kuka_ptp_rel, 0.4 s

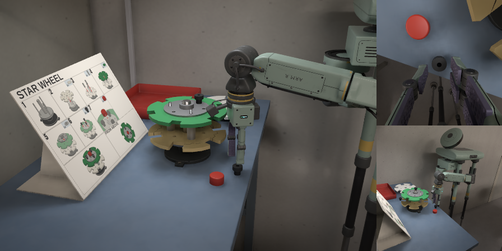R joints -110 101 75 117 73 98 -32, 495 313 922, 0 0 -100, 37 -93 0, 35. Torso joints 607. Base. Camera 371 1198 1380, 26 -88 -39, -96 -28 -1

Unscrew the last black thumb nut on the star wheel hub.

PTP_REL {A1 2.80, A2 4.89, A3 -6.12, A4 -5.29, A5 -6.26, A6 4.65, A7 47.06}
